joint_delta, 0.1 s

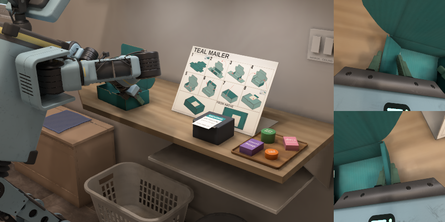R joints 118 28 -111 108 43 -72 99, 577 -113 22, 63 -5 -78, -7 -100 1, 9. L joints 102 28 -85 105 41 -81 76, 587 85 51, 60 -3 -80, -4 -100 0, 41. Torso joints 405. Base. Camera -671 -1470 738, 67 64 -38, 68 -73 -2

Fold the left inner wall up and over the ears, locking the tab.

R487497485502448497527491 L499483464497432483548496 T498 B500500500
